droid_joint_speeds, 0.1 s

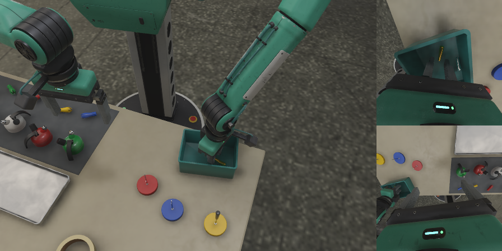R joints 110 8 -96 83 -70 89 -106, 574 67 273, 0 0 -100, 0 -100 0, 110. L joints -50 135 14 117 100 -40 113, 481 371 25, 0 1 -100, 91 -42 0, 26. Torso joints 639. Camera 925 379 791, -57 -11 -81, -19 98 0

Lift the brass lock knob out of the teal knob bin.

[0.00, 0.00, 0.00, 0.00, 0.00, 0.00, 0.00, 0.00, -0.03, 0.01, 0.00, 0.01, -0.03, 0.03, 0.04, 0.76, 0.000]
